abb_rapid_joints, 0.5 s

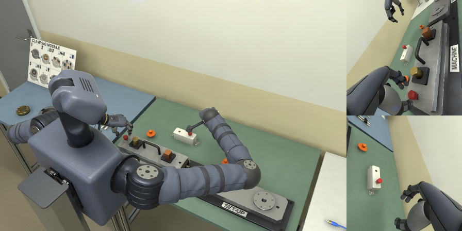R joints 72 40 -82 96 54 -45 4, 628 -103 1055, 33 -10 -94, 57 82 11, 44, tips 15 18 124, 24 77 125, 6 77 125, -10 40 66, -21 39 59. L joints -13 60 -9 126 48 -45 -7, 426 273 969, 21 4 -98, -75 65 -14, 32, tips 15 -24 125, 24 -70 126, 6 -70 126, -10 -40 66, -22 -39 57. Torso joints 829. Camera -286 -642 2078, 58 47 -67, 59 -80 -6
T_ROB_R: MoveAbsJ [72.2,40.0,-82.5,96.1,54.0,-44.6,4.5], vmax, fine, tool0;
T_ROB_R: g_MoveTo 44.3;
T_ROB_R: Set_thumb [14.7,17.5,124.4];
T_ROB_R: Set_index [23.9,76.7,125.5];
T_ROB_R: Set_middle [6.2,76.8,125.0];
T_ROB_R: Set_ring [-9.9,40.2,65.6];
T_ROB_R: Set_little [-21.0,39.2,59.4];
T_ROB_L: MoveAbsJ [-13.0,59.6,-8.8,125.8,48.3,-44.6,-6.9], vmax, fine, tool0;
T_ROB_L: g_MoveTo 31.6;
T_ROB_L: Set_thumb [15.3,-23.6,124.6];
T_ROB_L: Set_index [24.0,-70.1,125.6];
T_ROB_L: Set_middle [6.2,-70.2,125.8];
T_ROB_L: Set_ring [-10.1,-40.2,65.6];
T_ROB_L: Set_little [-21.8,-39.4,57.4];
Set_torso [828.7];

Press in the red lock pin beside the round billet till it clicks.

T_ROB_R: g_MoveTo 44.5;
T_ROB_R: Set_thumb [14.9,18.0,124.4];
T_ROB_R: Set_index [23.9,76.0,125.5];
T_ROB_R: Set_middle [6.1,76.4,124.9];
T_ROB_R: Set_ring [-10.0,40.2,65.8];
T_ROB_R: Set_little [-21.4,39.1,58.8];
T_ROB_L: MoveAbsJ [-13.0,58.1,-10.4,123.9,47.1,-43.1,-8.1], vmax, fine, tool0;
T_ROB_L: g_MoveTo 32.2;
T_ROB_L: Set_thumb [15.3,-22.8,124.8];
T_ROB_L: Set_index [24.0,-70.3,125.6];
T_ROB_L: Set_middle [6.1,-70.6,125.8];
T_ROB_L: Set_ring [-10.2,-40.5,65.9];
T_ROB_L: Set_little [-21.8,-39.5,59.2];
